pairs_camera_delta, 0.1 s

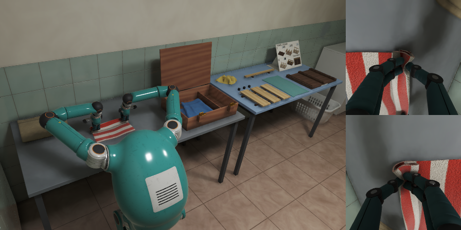R -362 22 1911, -29 54 79, 46 80 -38, 0, tips 0 -9 146, 12 7 146, -12 6 147. L -532 83 1796, -30 56 78, -46 -80 39, 3, tips 0 13 146, 12 -6 147, -12 -7 146. Base. Camera 1153, 8 -83 -55

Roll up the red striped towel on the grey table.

R: position x=+5 y=-4 z=-5 rotation rx=+2.6 ry=-0.6 rz=+1.3 thumb thumb_x=+0 thumb_y=+20 thumb_z=-10 index index_x=+0 index_y=-12 index_z=-6 middle middle_x=+0 middle_y=-14 middle_z=-7 | L: position x=+1 y=-3 z=-7 rotation rx=+2.1 ry=-1.0 rz=+1.3 grip=-3 thumb thumb_x=+0 thumb_y=-20 thumb_z=-10 index index_x=+0 index_y=+15 index_z=-7 middle middle_x=+0 middle_y=+12 middle_z=-5 | base forward=+0 left=+0 turn_left=+0.0
